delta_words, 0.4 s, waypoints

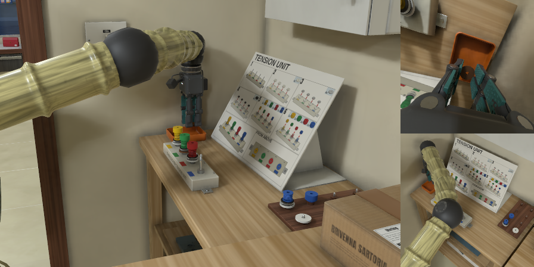R -26 422 1349, 1 100 0, -33 0 94, 27. Camera 443, 0 33 94, 100 0 0

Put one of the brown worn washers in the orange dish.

R left 1 down 23 tipaway 0 close 3
